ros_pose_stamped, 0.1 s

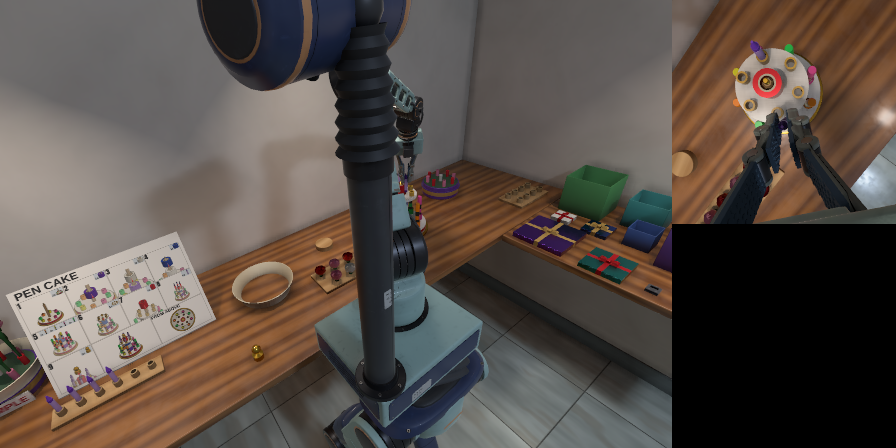R 429 -441 256, 23 -21 -95, -65 -76 1, 10. Base. Camera -355 355 773, 72 -44 -53, -57 -81 -11
pose: {position: {x: 0.4289, y: -0.4407, z: 0.2563}, orientation: {x: 0.927, y: -0.339, z: 0.147, w: 0.057}}
gripper: {position: 0.0096}
base: {forward: 0.0000, left: 0.0000, turn_left: 0.000}

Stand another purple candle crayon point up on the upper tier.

pose: {position: {x: 0.4505, y: -0.4900, z: 0.2644}, orientation: {x: 0.908, y: -0.386, z: 0.149, w: 0.069}}
gripper: {position: 0.0000}
base: {forward: 0.0000, left: -0.0002, turn_left: 0.000}
